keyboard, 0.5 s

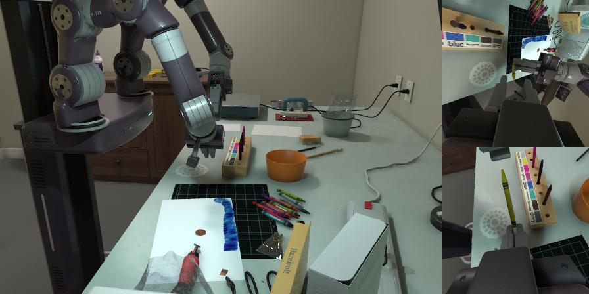R -34 355 942, 9 70 71, 99 0 -13, 7. L -21 266 1035, -10 70 -71, -9 -71 -70, 33. Base. Camera 442, 0 34 94, 100 1 0

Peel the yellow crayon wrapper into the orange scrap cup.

R> x1 L> a3 f25 s23 x11
